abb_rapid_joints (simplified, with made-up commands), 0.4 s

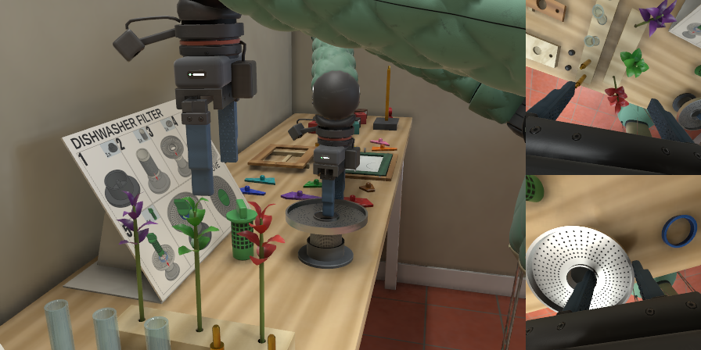R joints 118 21 -106 121 -70 73 -72, 549 80 88, 0 0 -100, -26 -97 0, 56. L joints 143 66 -123 104 113 -101 34, 669 484 280, 0 0 -100, 0 -100 0, 110. Torso joints 450. Camera 532 1015 440, 15 -94 -30, -99 -15 -2
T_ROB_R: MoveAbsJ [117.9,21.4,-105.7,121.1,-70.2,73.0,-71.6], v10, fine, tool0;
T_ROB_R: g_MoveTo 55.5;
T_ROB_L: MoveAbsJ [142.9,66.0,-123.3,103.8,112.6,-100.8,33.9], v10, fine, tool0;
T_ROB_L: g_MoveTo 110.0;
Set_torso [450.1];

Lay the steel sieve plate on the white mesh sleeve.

T_ROB_R: MoveAbsJ [118.0,21.3,-105.5,121.0,-69.9,73.2,-71.7], v10, fine, tool0;
T_ROB_R: g_MoveTo 67.5;
